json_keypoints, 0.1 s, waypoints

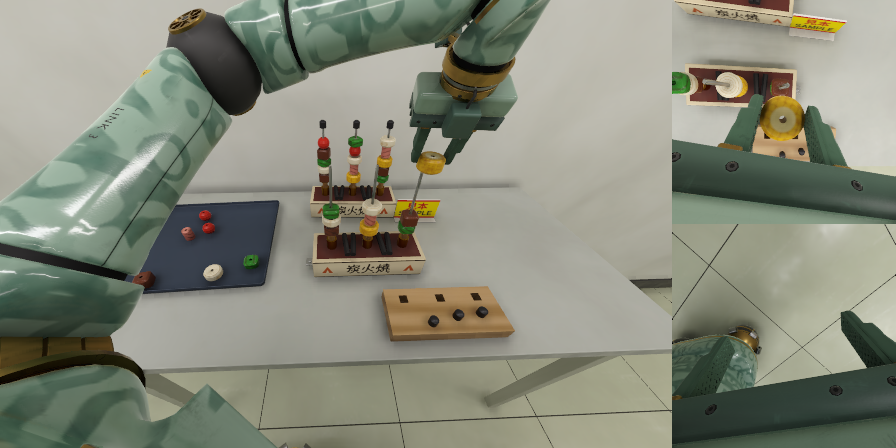R 368 -434 597, 0 0 -100, 0 -100 0, 110. L 573 79 1112, 36 15 -92, 38 -93 0, 43. Base. Head 30 42. Camera 184 41 1276, 64 37 -67, 50 -87 0
{"right": {"points": [368.5, -433.9, 717.4, 368.3, -369.0, 597.4, 368.4, -499.0, 597.5]}, "left": {"points": [529.9, 61.4, 1222.4, 585.1, 50.4, 1111.9, 561.5, 108.4, 1112.1]}, "base": [0.0, 0.0, 0.000], "head": [0.521, 0.732]}

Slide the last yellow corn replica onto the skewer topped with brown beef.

{"right": {"points": [368.2, -433.8, 717.8, 368.1, -368.9, 597.7, 368.3, -498.9, 597.8]}, "left": {"points": [546.4, 67.8, 1222.0, 600.8, 58.3, 1111.3, 578.5, 113.6, 1111.7]}, "base": [0.1, 0.0, -0.001], "head": [0.518, 0.733]}
